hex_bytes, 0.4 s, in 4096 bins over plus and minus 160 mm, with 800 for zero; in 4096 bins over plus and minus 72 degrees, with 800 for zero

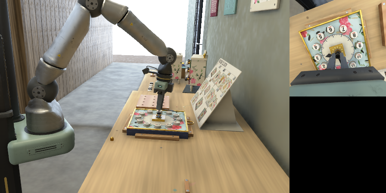R 74 361 1102, -11 99 4, 31 0 95, 14. Base. Camera 453, 1 28 96, 100 -3 0

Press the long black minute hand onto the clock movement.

7F77E8809800800800FFF800800800
